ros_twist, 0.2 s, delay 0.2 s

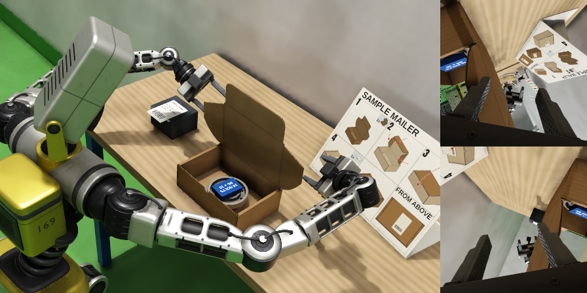R 552 -398 189, 40 81 -42, -81 9 -58, 64. L 575 -25 190, 13 -89 -43, 79 -16 59, 63. Base. Camera -473 -878 1125, 61 48 -63, 67 -74 8

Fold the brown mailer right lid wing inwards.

right_twist: {linear: {x: -0.088, y: 0.024, z: -0.001}, angular: {x: -0.01, y: 0.00, z: 0.23}}
right_gripper: {position: 0.064}
left_twist: {linear: {x: -0.081, y: -0.079, z: -0.004}, angular: {x: 0.01, y: 0.00, z: -0.35}}
left_gripper: {position: 0.063}
cmd_vel: {linear: {x: 0.000, y: 0.000}, angular: {z: 0.00}}
